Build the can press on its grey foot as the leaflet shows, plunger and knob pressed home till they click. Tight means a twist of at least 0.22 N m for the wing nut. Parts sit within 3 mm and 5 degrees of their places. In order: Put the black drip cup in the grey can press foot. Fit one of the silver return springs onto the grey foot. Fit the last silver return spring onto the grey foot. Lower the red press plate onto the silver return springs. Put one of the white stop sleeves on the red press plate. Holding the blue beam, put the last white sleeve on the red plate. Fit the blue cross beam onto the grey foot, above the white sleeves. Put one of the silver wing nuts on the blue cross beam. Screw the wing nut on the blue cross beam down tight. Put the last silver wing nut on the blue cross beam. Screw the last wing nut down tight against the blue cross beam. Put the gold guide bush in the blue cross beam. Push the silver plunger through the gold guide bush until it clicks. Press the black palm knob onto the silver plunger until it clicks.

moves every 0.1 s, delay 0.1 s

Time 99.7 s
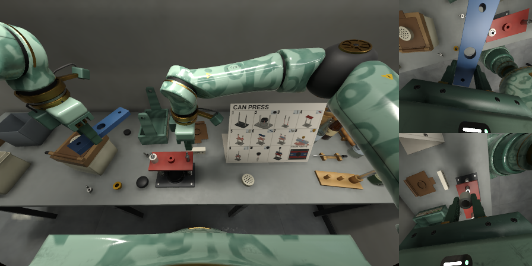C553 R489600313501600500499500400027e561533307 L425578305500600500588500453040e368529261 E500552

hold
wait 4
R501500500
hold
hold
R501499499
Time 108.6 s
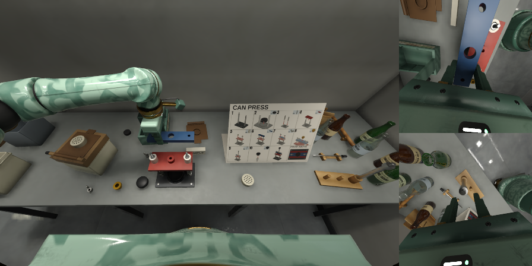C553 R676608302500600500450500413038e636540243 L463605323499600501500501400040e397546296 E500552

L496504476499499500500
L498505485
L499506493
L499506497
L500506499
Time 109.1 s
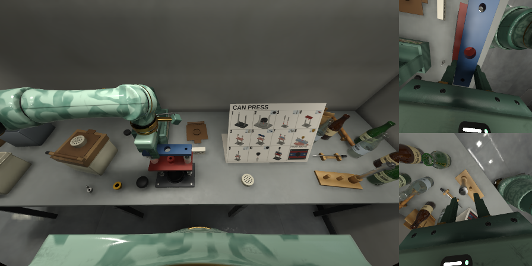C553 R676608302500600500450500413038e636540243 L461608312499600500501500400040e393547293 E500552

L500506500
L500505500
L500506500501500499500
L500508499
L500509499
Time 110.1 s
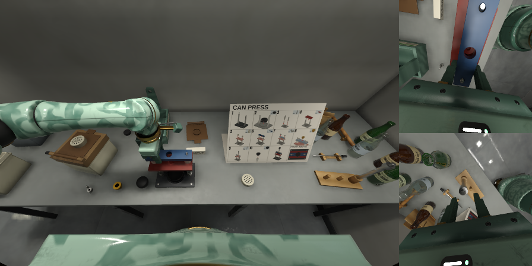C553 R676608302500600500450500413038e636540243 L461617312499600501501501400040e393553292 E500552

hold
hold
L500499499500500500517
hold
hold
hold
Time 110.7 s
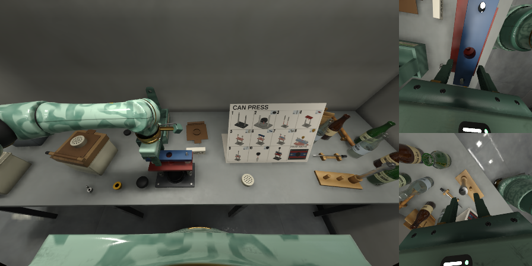C553 R676609302500600500450500413038e636540243 L461617312499600501501501400057e393553292 E500552

hold
hold
L500494500
L500482500
L499471500
L499462500
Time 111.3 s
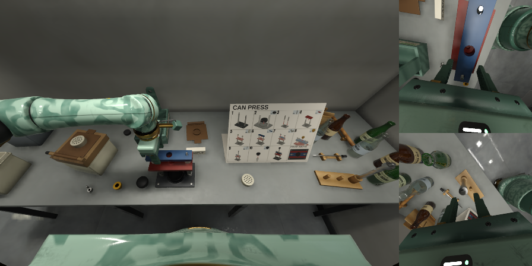C553 R676608302500600500450500413038e636540243 L461614312500600501501501400057e393551292 E500552

L491463498500496500500
L475472495501488500500
L463484492502478499496
L458494491504468497500
L454502491505462497496
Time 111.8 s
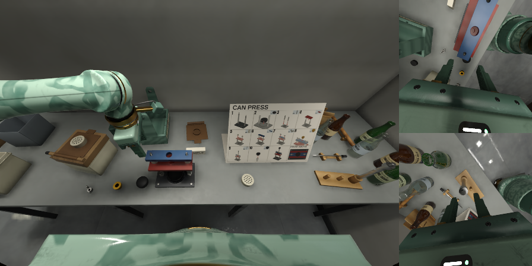C553 R676609302500600500450500413038e636540243 L450598310501600504525504403053e383539286 E500552

L450507490505460498500
L446509489504460498497
L445509489504461497500
L444509489505461497500
L443509489505460498500
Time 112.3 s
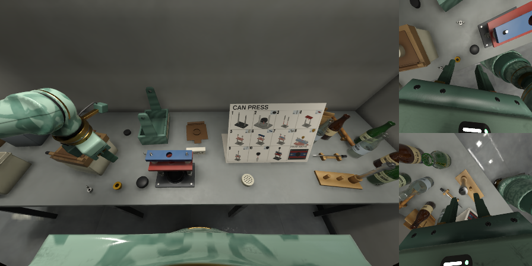C553 R676608302500600500450500413038e636540243 L421602305500599514585508447048e365541257 E500552

L443509489505460498496
R500500500 L444509489505460498500
L446511489505460498500
L451515490505461497500e501500465
L457522491505465498496e501502475
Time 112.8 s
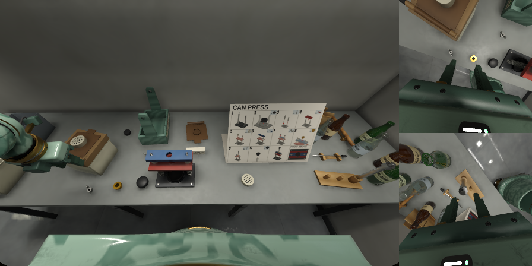C553 R676608302500600500450500413038e636540243 L391608299491597521597504522044e360540228 E500552

L463531493504473499500
L472542495502483499500
L483553496
L493557497
L499556498
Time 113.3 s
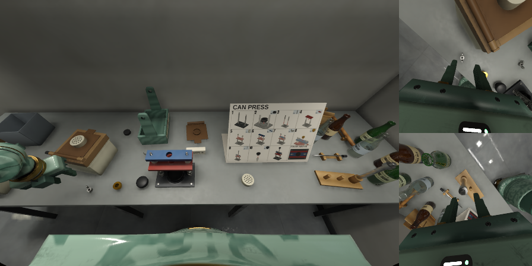C553 R676608302500600500450500413038e636540243 L375630295486597521584500555040e360541224 E500552

L501547499
L502534499
L502520499
L501508500
hold
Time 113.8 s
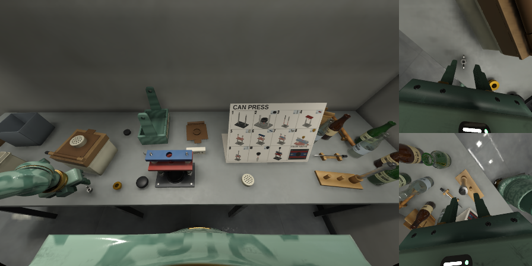C553 R676608302500600500450500413038e636540243 L375649295486597521584500554040e360545236 E500552

L500499500
hold
L499505500
L497515501
L497522500
L498524500501500499500
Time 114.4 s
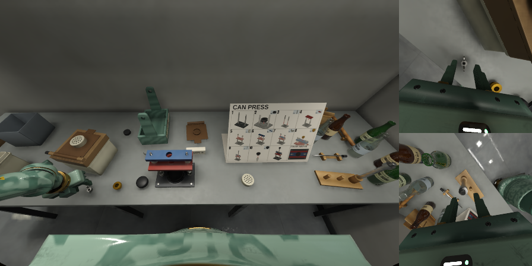C553 R676608302500600500450500413038e636540243 L374653295486597521584501554040e361546239 E500552

L499522500
L500517499500500500500
L500510499
L500504500
hold
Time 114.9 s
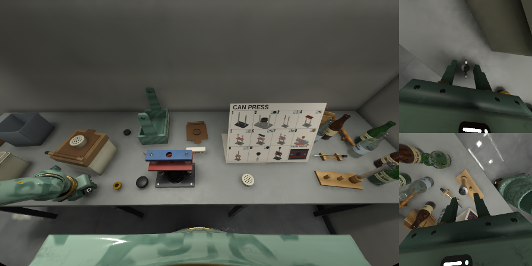C553 R676608302500600500450500413038e636540243 L374662295486597522584500554040e362551245 E500552

hold
L500499500500500500460
hold
hold
hold
hold
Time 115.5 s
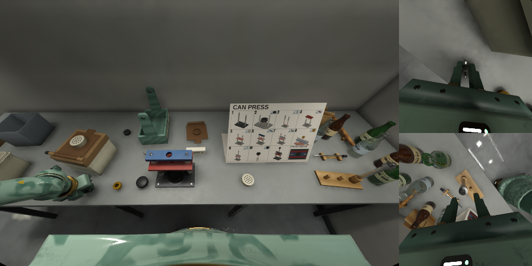C553 R676608302500600500450500413038e636540243 L374662296486597522584500554017e362551245 E500552

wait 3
L500500499
L500498499
L500487500
L500473501
L500458500
L499446500
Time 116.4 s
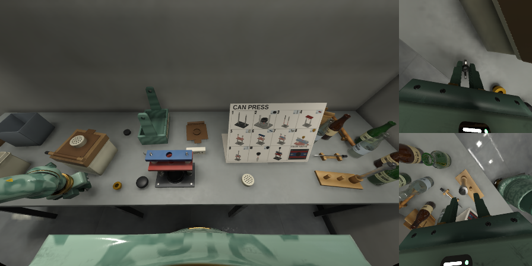C553 R676608302500600500450500413038e636540243 L374654295486597522584500554017e361548241 E500552

L500440500
L502438500500500500500e499487463
L508438501e501494469
L517441503500503500500
L532450505500515500500
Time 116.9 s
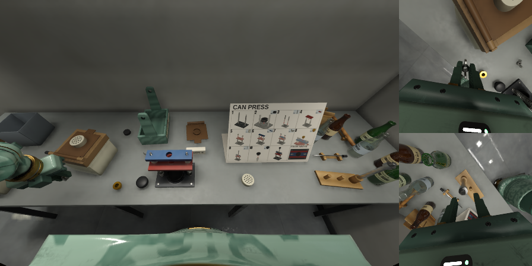C553 R676608302500600500450500413038e636540243 L376621296487597522584499554017e360540222 E500552

L545460507500528500500
L555471509500534500500
L561481510500535500500
L564486510500535500500
L564488509500534500500
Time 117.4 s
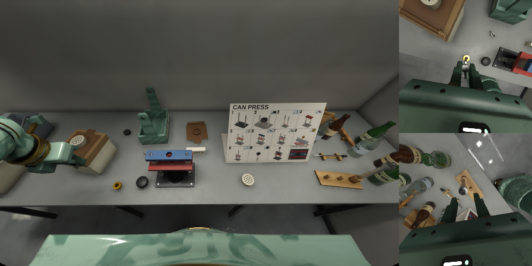C553 R676608302500600500450500413038e636540243 L404604300499596526600500503017e360540227 E500552

L564488508500534500500
L564488508500533499500e511501558
L563488508500533499500
L563488508500534500500
L563488508500533500500
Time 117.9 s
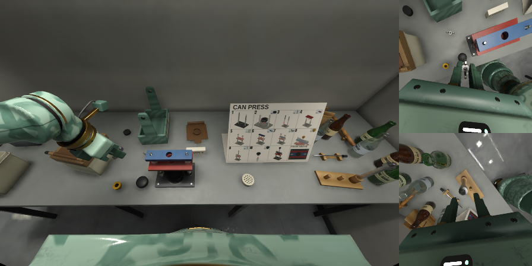C553 R676608302500600500450500413038e636540243 L439597305514597521582501442017e365541257 E500552

L563487508500533499500
L563487508500534499500
L562488508500534499500
L559491507500536499500
L555497506501536499500
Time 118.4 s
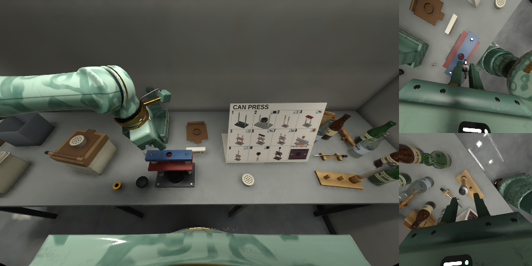C553 R676608302500600500450500413038e636540243 L473591309524597507530500405017e386539288 E500552

L545511506501525499500
L532524505500511499500
L517527503500503499500
L505524501
L499515500
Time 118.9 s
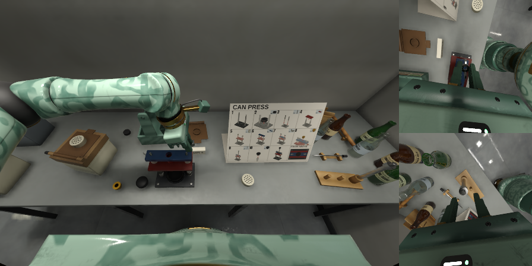C553 R676608302500600500450500413038e636540243 L491600311525597500499500400017e405546301 E500552

hold
L499500500500500500500
hold
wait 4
L499500500
hold
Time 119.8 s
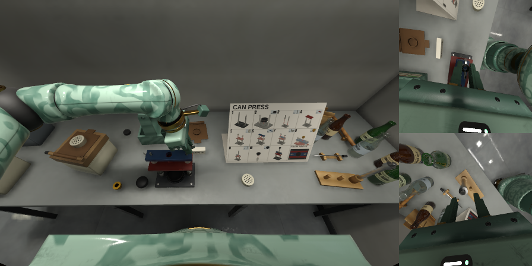C553 R676608302500600500450500413038e636540243 L491602311526597500499500400017e405549300 E500552

hold
hold
L496507501
L492514503
L493514503501500499500
L496510502
